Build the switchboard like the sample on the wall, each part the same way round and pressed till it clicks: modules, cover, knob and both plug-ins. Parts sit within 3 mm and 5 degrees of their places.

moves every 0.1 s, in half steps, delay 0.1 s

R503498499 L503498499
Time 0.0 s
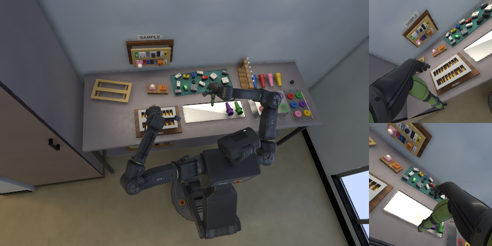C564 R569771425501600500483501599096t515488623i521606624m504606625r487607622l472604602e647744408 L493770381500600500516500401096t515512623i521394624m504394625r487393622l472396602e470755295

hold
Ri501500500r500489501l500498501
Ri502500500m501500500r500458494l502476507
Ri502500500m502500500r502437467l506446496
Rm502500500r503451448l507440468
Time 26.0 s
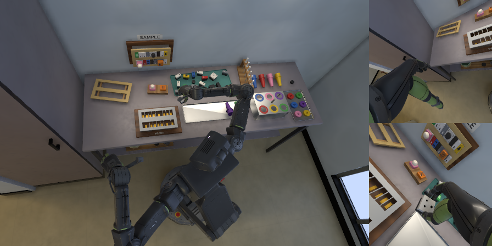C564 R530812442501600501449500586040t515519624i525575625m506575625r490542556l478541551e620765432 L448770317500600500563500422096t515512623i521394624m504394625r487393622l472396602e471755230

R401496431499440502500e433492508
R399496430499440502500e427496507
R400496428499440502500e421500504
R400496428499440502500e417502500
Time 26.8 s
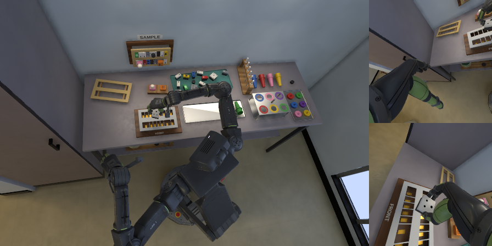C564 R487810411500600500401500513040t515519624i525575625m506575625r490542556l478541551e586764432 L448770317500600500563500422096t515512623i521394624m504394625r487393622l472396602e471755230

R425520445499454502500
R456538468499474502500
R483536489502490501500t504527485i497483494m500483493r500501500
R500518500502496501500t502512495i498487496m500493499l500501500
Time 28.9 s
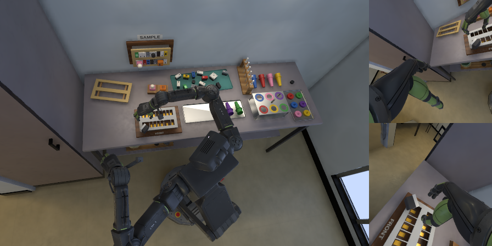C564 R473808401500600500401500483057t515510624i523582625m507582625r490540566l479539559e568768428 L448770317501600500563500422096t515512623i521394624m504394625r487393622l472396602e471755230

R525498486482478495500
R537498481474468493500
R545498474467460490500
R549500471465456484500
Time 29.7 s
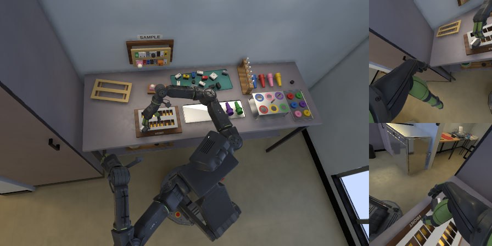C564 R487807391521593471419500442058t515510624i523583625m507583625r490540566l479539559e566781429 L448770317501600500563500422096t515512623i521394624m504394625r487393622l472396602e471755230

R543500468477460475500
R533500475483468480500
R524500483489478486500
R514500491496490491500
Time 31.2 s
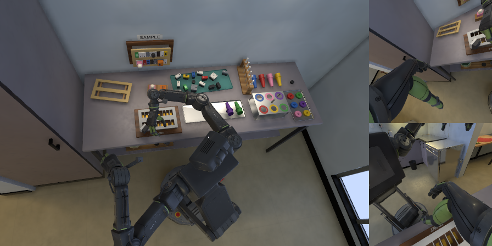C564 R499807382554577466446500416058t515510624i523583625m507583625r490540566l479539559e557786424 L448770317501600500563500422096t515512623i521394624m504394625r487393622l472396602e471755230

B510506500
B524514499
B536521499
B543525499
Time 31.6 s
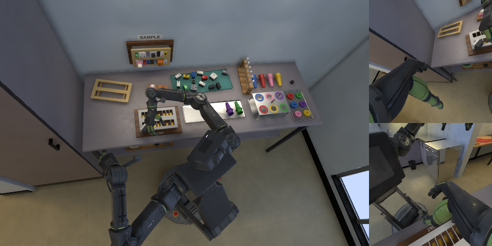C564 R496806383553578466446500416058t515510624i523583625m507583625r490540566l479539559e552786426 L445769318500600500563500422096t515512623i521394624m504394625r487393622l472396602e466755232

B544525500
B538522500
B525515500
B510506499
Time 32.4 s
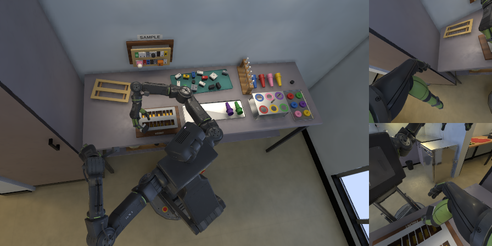C564 R473806392553578466446500416058t515510624i523583625m507583625r490540566l479539559e531786435 L423769327500600500563500422096t515512623i521394624m504394625r487393622l472396602e444755241

hold
hold
hold
hold
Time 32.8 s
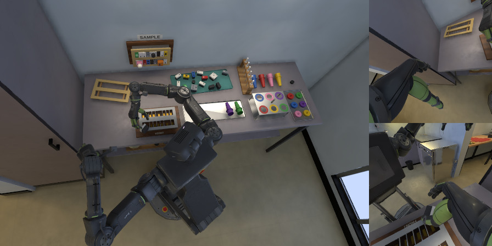C564 R471807393554577466446500416058t515510624i523583625m507583625r490540566l479539559e530786434 L420770328501600500563499422096t515512623i521394624m504394625r487393622l472396602e444755241

hold
R500514500
R498530499
R501534498
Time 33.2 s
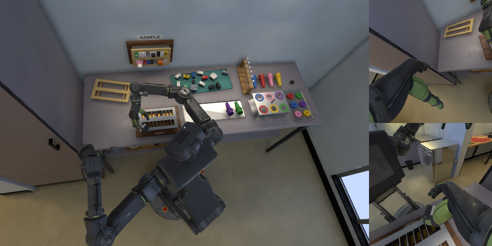C564 R472809393553577466446500416058t515510624i523583625m507583625r490540566l479539559e530787434 L421770328500600500563500422096t515512623i521394624m504394625r487393622l472396602e444755241

R503530499
R504518502
hold
hold
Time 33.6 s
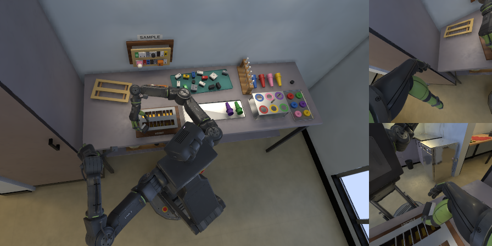C564 R472815393553577466446500416058t515510624i523583625m507583625r490540566l479539559e530791434 L421770328501600500563500422096t515512623i521394624m504394625r487393622l472396602e444755241

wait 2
R503494508
R502494514499500497500
R502508510
R503526504
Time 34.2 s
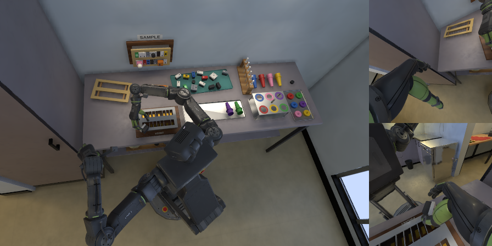C564 R471814395554577465446500416058t515510624i523583625m507583625r490540566l479539559e530790434 L421770328501600500563500422096t515512623i521394624m504394625r487393622l472396602e444755241

R503532499
R503530499
R503526499
R505526503m498498501e502506501
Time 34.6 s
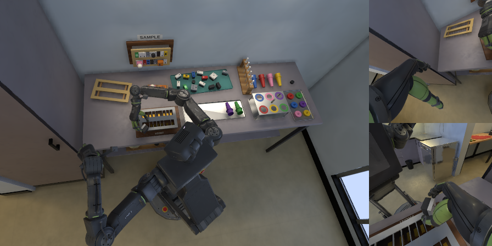C564 R471819395554576465446499416059t515510624i523583625m508585624r490540566l479539559e530794434 L421770328501600500563500422096t515512623i521394624m504394625r487393622l472396602e444755241

R504512502
hold
hold
hold
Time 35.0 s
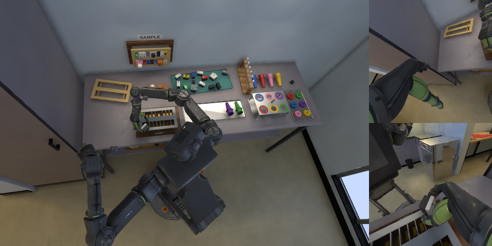C564 R471823395554576465446500416058t515510624i523583625m506584625r490540566l479539559e530795434 L421770328501600500563499422096t515512623i521394624m504394625r487393622l472396602e444755241

hold
hold
R500500496501506503500
R499502493502512505500
R503508495
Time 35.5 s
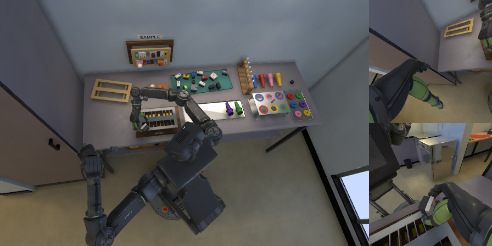C564 R471823394553577465444500417058t515510624i523583625m506584625r490540566l479539559e530795434 L421770328501600500563500422096t515512623i521394624m504394625r487393622l472396602e444755241

R505514496
R505516496
R505514498
R504508500
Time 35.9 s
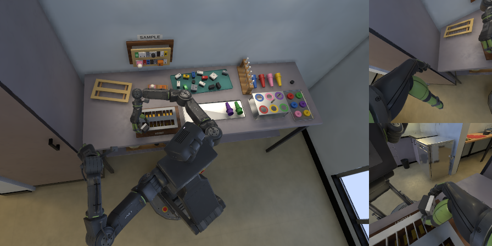C564 R471827393551578463441500419058t515510624i523583625m506584625r490540566l479539559e532797435 L421770328501600500563499422096t515512623i521394624m504394625r487393622l472396602e444755241

hold
R503498499
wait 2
Rt500507500i500494500m500494500
Rt500513500i500488500m500488500
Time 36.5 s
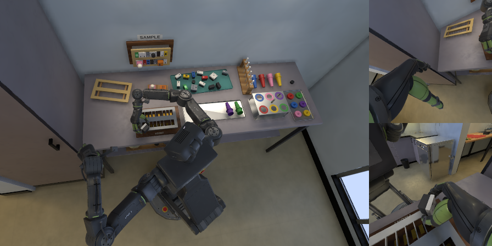C564 R471828393551578463441500419058t515511624i523583625m506583625r490540566l479539559e533797435 L421770328501600500563500422096t515512623i521394624m504394625r487393622l472396602e444755241

R504498500i500488500m500488500
Rt500506500i500494500m500496500
Rt501510498i500498499m500496498r500500499l500500499
R502498501t502524494i499492498m500490496r500500497l500500497
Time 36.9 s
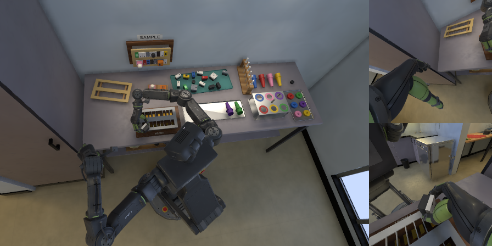C564 R472827393551578463441500419042t515517624i524574626m506575626r490540566l479539559e533797435 L421770328501600500563500422096t515512623i521394624m504394625r487393622l472396602e444755241

Rt503533490i498486496m499485494
Rt502530491m499484495r500500497l501500497
Rt502532490i499482496m499481494r500500497
Rm500481494r500500497l501501498
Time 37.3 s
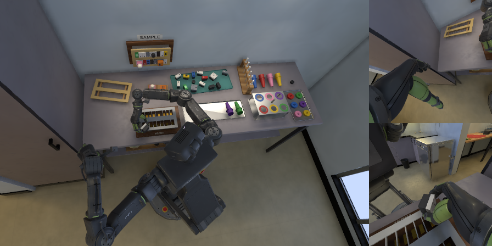C564 R471828393551578463441500419039t515520624i523574625m506575625r490540562l479539556e533797435 L421770328501600500563499422096t515512623i521394624m504394625r487393622l472396602e444755241

Rr500500497l500500498
hold
R503494499t503533489i498484496r500501497l500500498
R503472499
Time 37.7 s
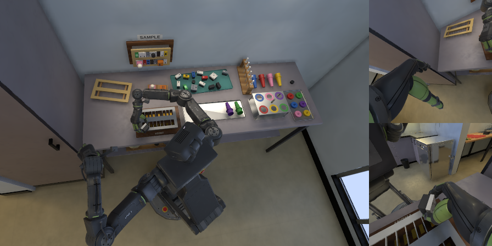C564 R471828393551578463441500419039t515520624i524573625m506575625r490540559l479540554e533797435 L421770328501600500563500422096t515512623i521394624m504394625r487393622l472396602e444755241

R501448498503500504500
R493442496512500515500r499501499l500501499e502458505
R485450494521500529500e507452508
R478466495526502536500t503526493i499487497m499485495r500501499l500501499
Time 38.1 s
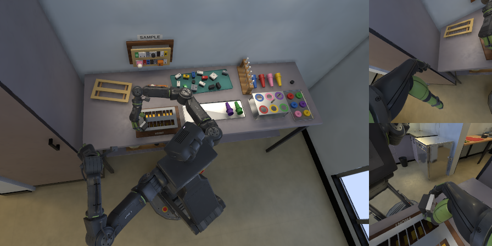C564 R470818393545583468441500419039t515520624i524573625m506575625r490541557l479541552e533792436 L421770328501600500563499422096t515512623i521394624m504394625r487393622l472396602e444755241

R476484494529502540500t503523494i499489498m499486496r500501499l500501499
R476496494529500540500
R479500493529500540500m500487496r500501499
R479502493529500540500
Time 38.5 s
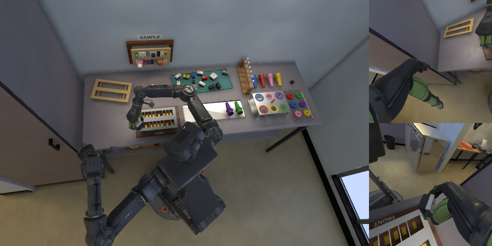C564 R463816392518598487441500419040t516520624i524574625m506575625r490542556l478542551e536786438 L421770328501600500563500422096t515512623i521394624m504394625r487393622l472396602e444755241

R478504495529500540500e516486508
R476508494529500540500e517486507
R476510494529500540500
R479514493529500540500
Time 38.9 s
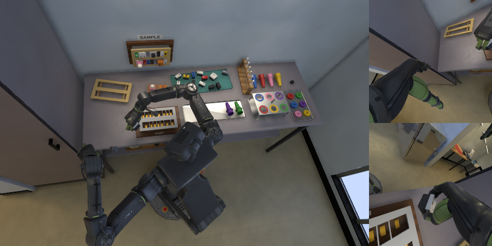C564 R456818392489599509441501419040t516520624i524574625m506575625r490543556l478542551e540783440 L421770328501600500563499422096t515512623i521394624m504394625r487393622l472396602e444755241

R479510493529500540500t501525494i499487497m499486496
R478522495529500540500
R478530495529500540500
R478546495527500539500t501527493m500485496
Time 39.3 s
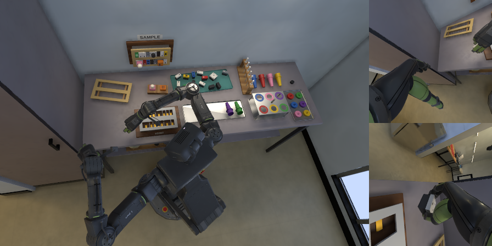C564 R450822392461587530441501420040t516520624i524573625m506575625r490543556l478542551e542784441 L421770328501600500563500422096t515512623i521394624m504394625r487393622l472396602e444755241

R478558495526500536500
R486560497517500524500t502531491i498485497m500484495
R494554499510500512500t503532490m499483494
R499532502t503534489i498484496m499482494
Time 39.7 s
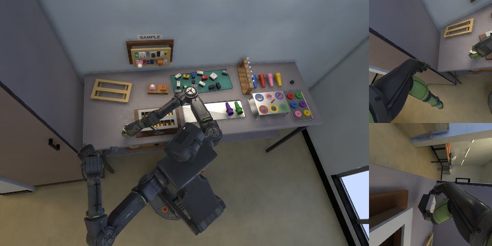C564 R445834391444572541440500420039t515520624i524573625m507575625r490543556l478542551e542795440 L421770328501600500563500422096t515512623i521394624m504394625r487393622l472396602e444755241

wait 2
Rt502526493i499487497m500486495
Rt502523494i499489498m500487496
hold
R501498503
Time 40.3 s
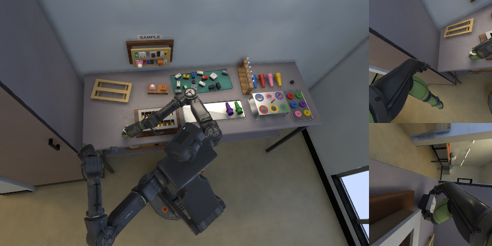C564 R445837391443571542441501420039t515520624i523573625m506575625r490543556l478542551e542798440 L421770327501600500563500422096t515512623i521394624m504394625r487393622l472396602e444755241

hold
hold
hold
R504500502
R504504502
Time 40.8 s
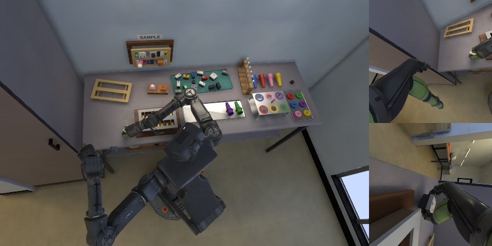C564 R445837391443571542441501420039t515520624i523574625m506575625r490543556l478542551e542798440 L421770328501600500563500422096t515512623i521394624m504394625r487393622l472396602e444755241

R503508499
R503510499
R503510499
R502510501499500502500
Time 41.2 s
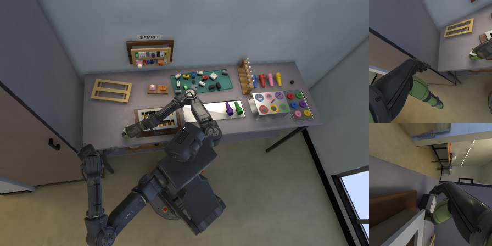C564 R445839391443571542441501420039t515520624i523574625m506575625r490543556l478542551e542799440 L421770328501600500563500422096t515512623i521394624m504394625r487393622l472396602e444755241

R502510501
R502510501
R503510499
R502498501t501525493i499488497m499486496
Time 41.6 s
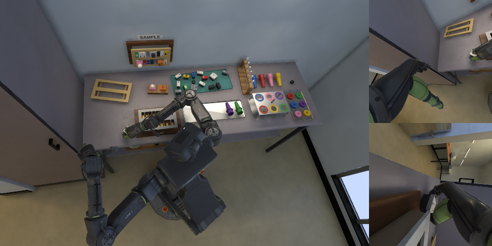C564 R445841391443570542441500420040t515520624i523573625m506575625r490543556l478542551e543802440 L421770328500600500563500422096t515512623i521394624m504394625r487393622l472396602e444755241

Rt502527493i499487497
R500498500
hold
hold
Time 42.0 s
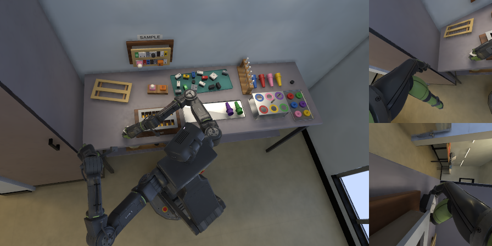C564 R445841391443570542440500420039t515520624i523573625m506575625r490543556l478542551e543802440 L421770327501600500563500422096t515512623i521394624m504394625r487393622l472396602e444756241

hold
Rt501521495i499490498m500489497
Rt500507499i500497499m500496499
Rt500499500i500501500m500501500
Rt500497500i500503500m500503500
Rt500496500i500505500m500505500
Rt500491500i500510500m500509500r500499504l500498504
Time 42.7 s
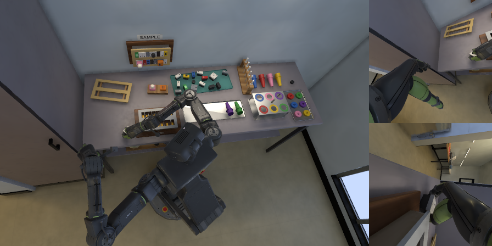C564 R445840391443570542441500420044t515517624i523575625m506577626r490543556l478542551e543802440 L421770328501600500563500422096t515512623i521394624m504394625r487393622l472396602e444755241

Rt500493500i500507500m500506500r500499503l500499503
Rt500496500m500502500r500498506l501498506
Rr500499504l500500503
Rl500500503
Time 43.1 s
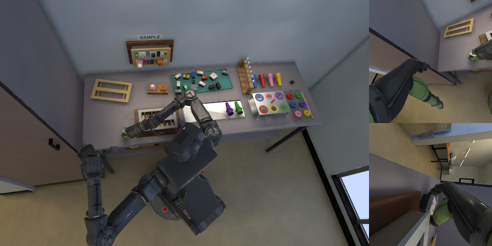C564 R445841391443570542441500420059t515510624i523584625m506584626r490542559l478540554e543802440 L421770328501600500563500422096t515512623i521394624m504394625r487393622l472396602e444755241

R502492501r500500502l500500502
R502468501t500501500r500500502
R506444505500502500500r500500502
R528436528496516495500r500500502l501500501
